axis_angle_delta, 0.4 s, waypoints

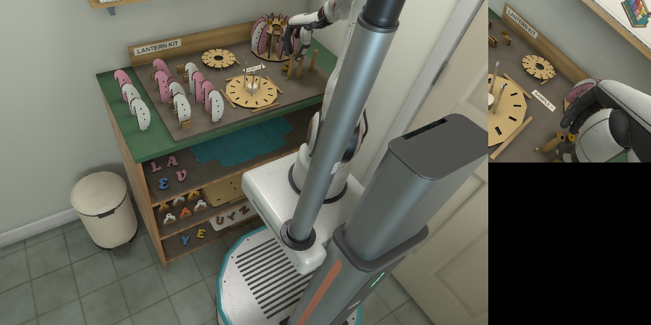R 581 -270 992, 6 1 -100, 99 16 6, 26, tips 22 42 177, 34 90 178, 9 90 178, -14 57 94, -31 55 84. Base. Camera -336 526 1699, 55 -37 -75, -49 -87 7

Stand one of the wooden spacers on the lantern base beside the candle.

position: -0.2 0.1 -2.8; rotation: -0.06 -0.93 -0.36 0.1; gripper: 2.3; thumb: 0.0 0.2 0.0; index: 0.0 -0.1 0.0; middle: 0.0 -0.1 0.0; ring: 0.0 0.0 0.0; little: 0.0 0.0 0.0
base: 0.0 0.0 0.0
